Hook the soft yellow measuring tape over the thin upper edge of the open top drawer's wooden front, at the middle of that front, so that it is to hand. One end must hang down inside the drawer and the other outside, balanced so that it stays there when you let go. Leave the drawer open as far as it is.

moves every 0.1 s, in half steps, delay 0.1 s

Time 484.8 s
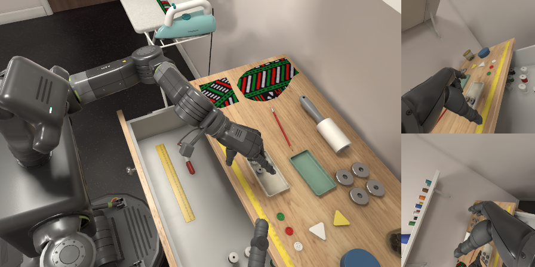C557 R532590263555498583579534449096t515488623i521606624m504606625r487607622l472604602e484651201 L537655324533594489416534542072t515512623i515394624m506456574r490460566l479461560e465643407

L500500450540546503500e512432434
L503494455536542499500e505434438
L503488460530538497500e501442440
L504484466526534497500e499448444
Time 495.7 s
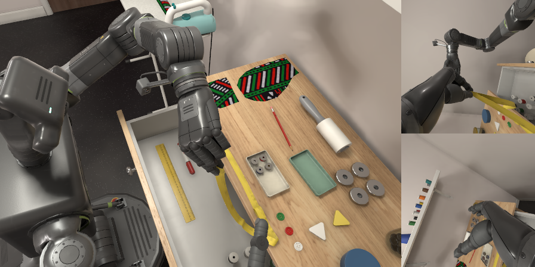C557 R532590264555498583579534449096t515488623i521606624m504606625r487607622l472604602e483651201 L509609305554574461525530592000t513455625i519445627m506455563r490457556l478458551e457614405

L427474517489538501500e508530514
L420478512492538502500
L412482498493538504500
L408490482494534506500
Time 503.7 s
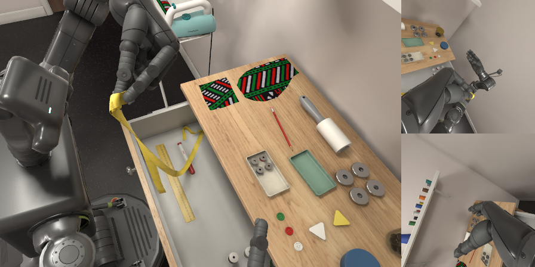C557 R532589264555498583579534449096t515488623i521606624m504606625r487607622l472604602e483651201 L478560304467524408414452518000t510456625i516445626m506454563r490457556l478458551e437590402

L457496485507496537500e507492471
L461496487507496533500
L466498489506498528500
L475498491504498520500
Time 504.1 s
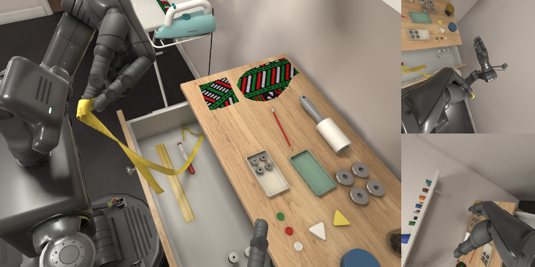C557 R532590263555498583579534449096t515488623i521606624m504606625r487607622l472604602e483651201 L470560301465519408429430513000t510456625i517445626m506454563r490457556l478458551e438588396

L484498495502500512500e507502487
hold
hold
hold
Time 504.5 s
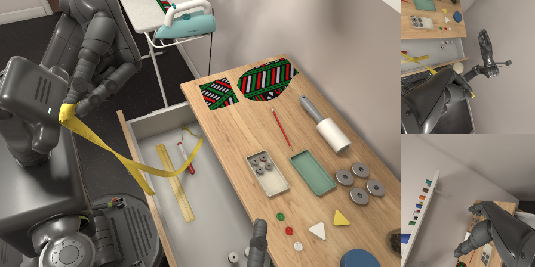C557 R532590263555498583579534449096t515488623i521606624m504606625r487607622l472604602e483651201 L467560299463518409437423511000t510456625i517445626m506454563r490457556l478458551e439588394

hold
hold
hold
hold
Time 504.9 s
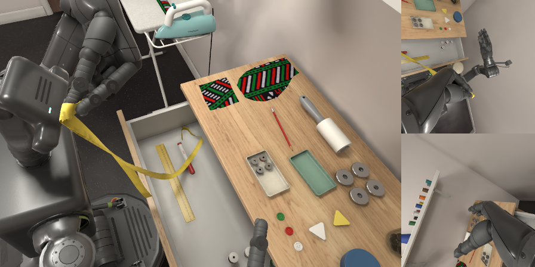C557 R532590264555498583579534449096t515488623i521606624m504606625r487607622l472604602e483651201 L467559300463518409437423511000t510456625i517445626m506454563r490457556l478458551e439588394

hold
L497498504
hold
hold
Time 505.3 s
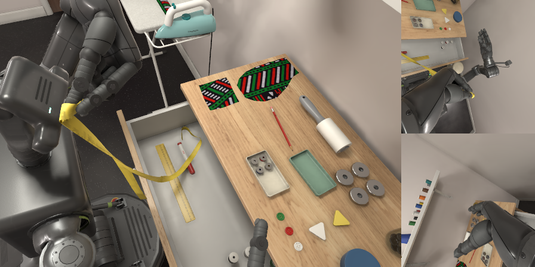C557 R532590263555498583579534449096t515488623i521606624m504606625r487607622l472604602e483651201 L467559300463518409437423511000t510456625i517445626m506454563r490457556l478458551e439588394

hold
hold
hold
hold
hold
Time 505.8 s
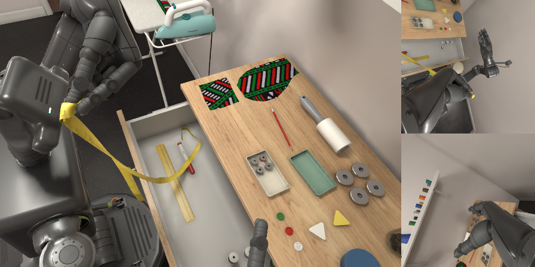C557 R532590263555498583579534449096t515488623i521606624m504606625r487607622l472604602e483651201 L467559300463518409437423511000t510456625i517445626m506454563r490457556l478458551e439588394

hold
hold
hold
hold
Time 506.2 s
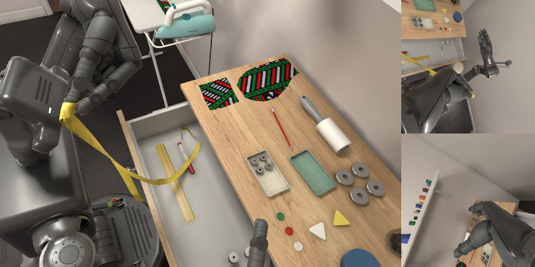C557 R532590263555498583579534449096t515488623i521606624m504606625r487607622l472604602e483651201 L467559300463518409437423511000t510456625i517446626m506454563r490457556l478458551e439588394

hold
hold
hold
hold
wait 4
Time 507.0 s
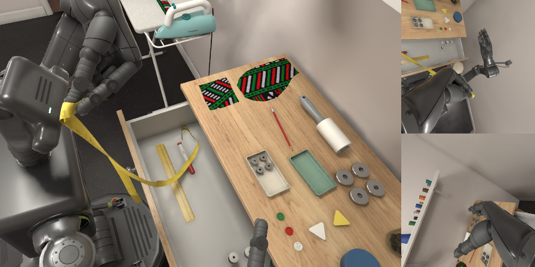C557 R532590263555498583579534449096t515488623i521606624m504606625r487607622l472604602e483651201 L467559300463518409437423511000t510456625i517446626m506454563r490457556l478458551e439588394

hold
hold
hold
hold
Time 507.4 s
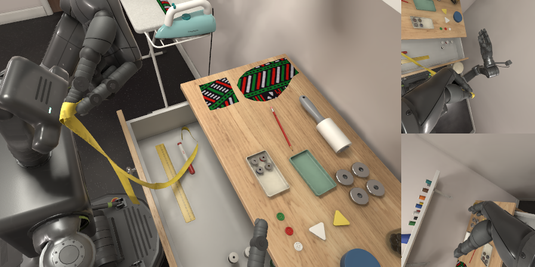C557 R532590263555498583579534449096t515488623i521606624m504606625r487607622l472604602e483651201 L467559300463518409437423511000t510456625i517446626m506454563r490457556l478458551e439588394

hold
hold
hold
hold
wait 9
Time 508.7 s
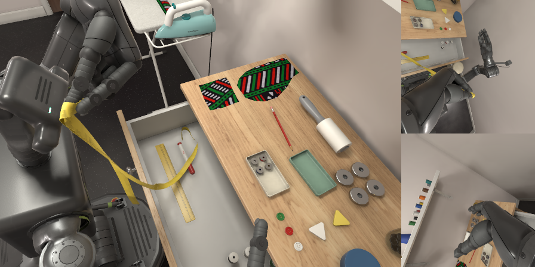C557 R532590263555498583579534449096t515488623i521606624m504606625r487607622l472604602e483651201 L467559300463518409437423511000t510456625i517446626m506454563r490457556l478458551e439588394

hold
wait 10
L500516500503500501500
L501534497505502502500
L503556496509504504500
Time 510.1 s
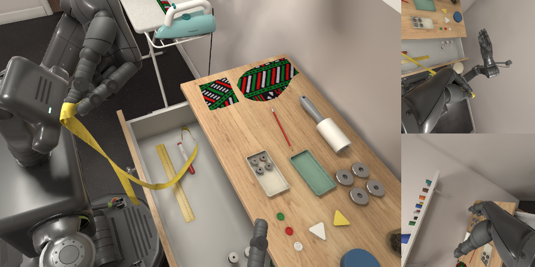C557 R532590263555498583579534449096t515488623i521606624m504606625r487607622l472604602e483651201 L467560300463518409437423510000t510456625i517446626m506454563r490457556l478458551e439588394

L504566495512504505500
L507578496515506506500
L507586496517506507500e518520508
L510590497519508506500e520518503
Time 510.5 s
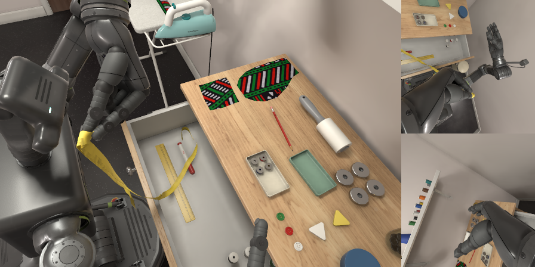C557 R532590264555498583579534449096t515488623i521606624m504606625r487607622l472604602e483651201 L468573298460524411439421506000t510456625i517446626m506454563r490457556l478458551e443592397

L515588499523508505500
L524586503526510506500
L531584506526510506500
L536582508526510506500
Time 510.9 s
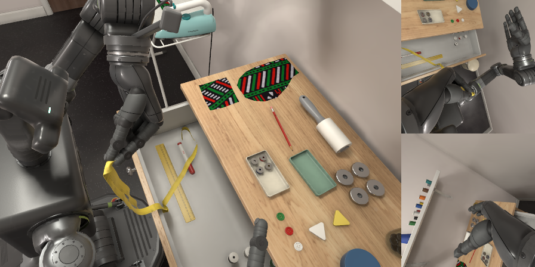C557 R532589264555498583579534449096t515488623i521606624m504606625r487607622l472604602e483651201 L471592298454534418443418498000t510456625i517446626m506454563r490457556l478458551e447596397

L537580509528510505500
L529582507530510504500e517506468
L521584505529508503500e503490471
L507588501528508501500e491480475
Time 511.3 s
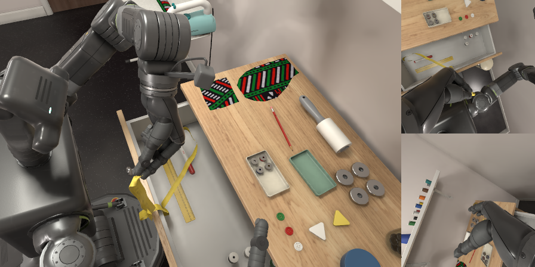C557 R532590264555498583579534449096t515488623i521606624m504606625r487607622l472604602e483651201 L479609300447546429446417486000t510456625i517446626m506454563r490457556l478458551e453600392

L500588500525508500500e495486478
L497590499524506498500e504500482
L500590500521504497500e512510484
L500590500519504497500e514514488
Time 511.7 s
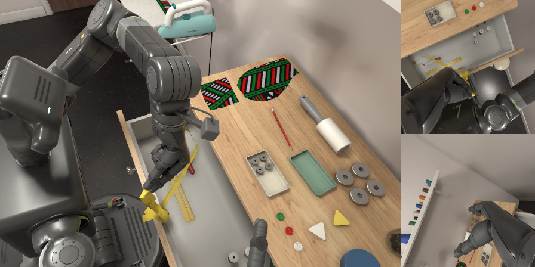C557 R532590263555498583579534449096t515488623i521606624m504606625r487607622l472604602e483651201 L480627300443558441445420475000t510456625i517446626m506454563r490457556l478458551e452598388

L497588499516504496500
L497592499515502494500
L497590499515502494500
L493590499513502495500
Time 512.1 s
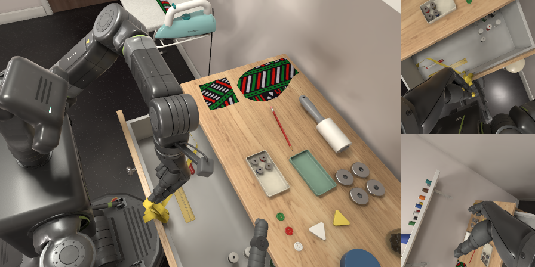C557 R532590263555498583579534449096t515488623i521606624m504606625r487607622l472604602e483651201 L480646300443565450443425467000t510456625i517446626m506454563r490457556l478458551e455601387

L489588497511502496500
L481576494510502497500
L473562492507502496500
L470548491505500497500e512516489
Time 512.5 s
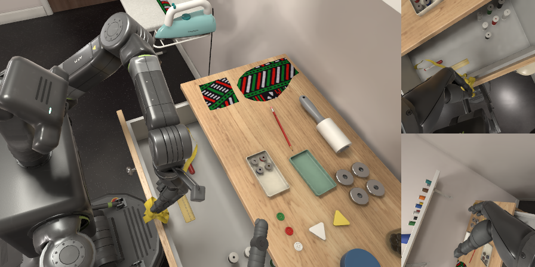C557 R532590263555498583579534449096t515488623i521606624m504606625r487607622l472604602e483651201 L478663299444570456440429462000t510456625i517446626m506454563r490457556l478458551e459605384

L473536492505500497500e517524493
L477526495e515522494
L482518496
L490510499502500499500
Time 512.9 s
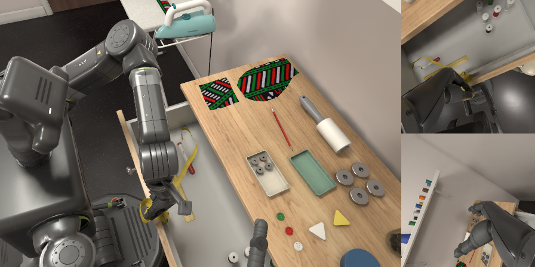C557 R532590263555498583579534449096t515488623i521606624m504606625r487607622l472604602e483651201 L473672298445573459439432460000t510456625i517446626m506454563r490457556l478458551e461609383

L496504500
hold
hold
hold
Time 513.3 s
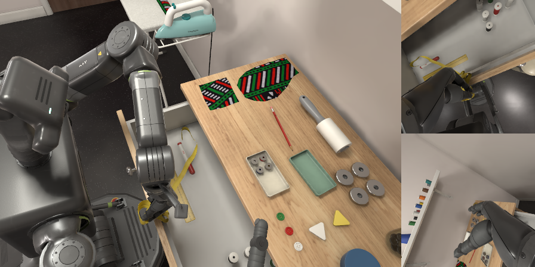C557 R532590263555498583579534449096t515488623i521606624m504606625r487607622l472604602e483651201 L472673297445573460439432459000t510456625i517446626m506454563r490457556l478458551e461609383

hold
hold
hold
hold
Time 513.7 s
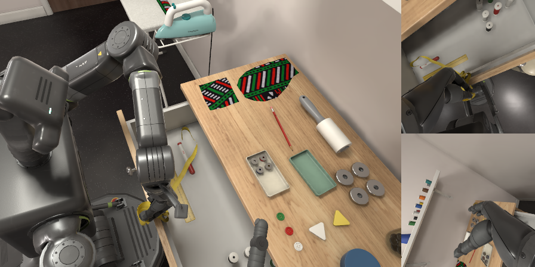C557 R532590263555498583579534449096t515488623i521606624m504606625r487607622l472604602e483651201 L472673297445573460439432459000t510456625i517446626m506454563r490457556l478458551e461609383

hold
hold
hold
hold
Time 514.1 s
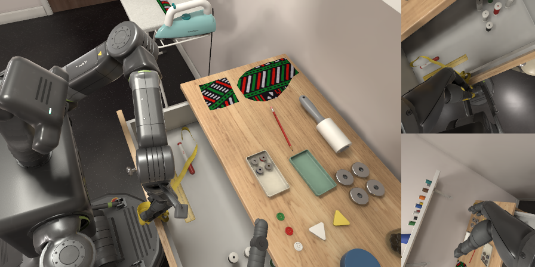C557 R532590263555498583579534449096t515488623i521606624m504606625r487607622l472604602e483651201 L472673297445573460439432459000t510456625i517446626m506454563r490457556l478458551e461609383

hold
hold
hold
hold
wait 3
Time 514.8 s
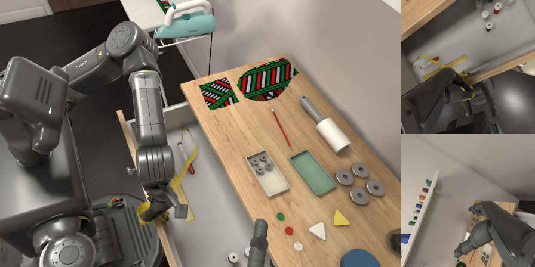C557 R532590263555498583579534449096t515488623i521606624m504606625r487607622l472604602e483651201 L472673297445573460439432459000t510456625i517446626m506454563r490457556l478458551e461609383

hold
hold
L501482502498500501500
L504462503496500502500
L506438503493498504500
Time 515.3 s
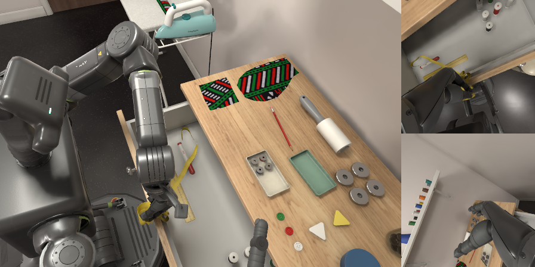C557 R532590263555498583579534449096t515488623i521606624m504606625r487607622l472604602e483651201 L472673297445573460439432460000t510456625i517446626m506454563r490457556l478458551e461609383

L504422503490498503500
L506406503489498504500
L504398503487498505500e481472506
L501394502485496506500e469456501
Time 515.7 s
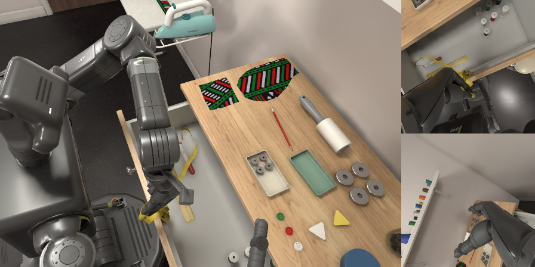C557 R532590264555498583579534449096t515488623i521606624m504606625r487607622l472604602e483651201 L474658298444569455441428463000t510456625i517446626m506454563r490457556l478458551e459606386

L498392501484496504500e467458502
L496394502482496505500e474468503
L496392502481496506500e469464501
L494392501480496504500e469466501
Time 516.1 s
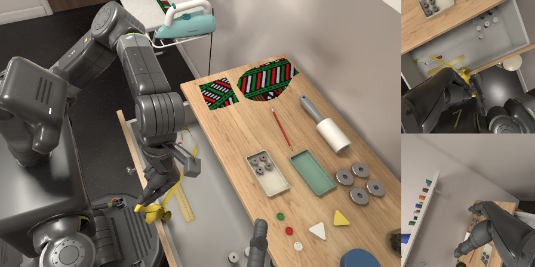C557 R532590263555498583579534449096t515488623i521606624m504606625r487607622l472604602e483651201 L474637297443562446445423469000t510456625i517446626m506454563r490457556l478458551e453599387

L493394499479496503500e476476502
L491394500476494502500e485488506
Re507504505 L492394502475494500500e499502507
L490394503473492497500e504504507
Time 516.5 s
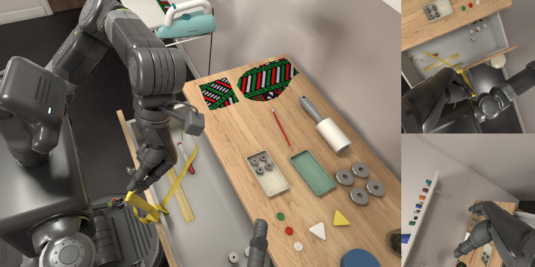C557 R532590263555498583579534449096t515488623i521606624m504606625r487607622l472604602e483651201 L474616297444552436447418479000t510456625i517446626m506454563r490457556l478458551e448593388

L491394500472492495500
L487394501472490495500
L483396498471490493500
L480402497473490492500
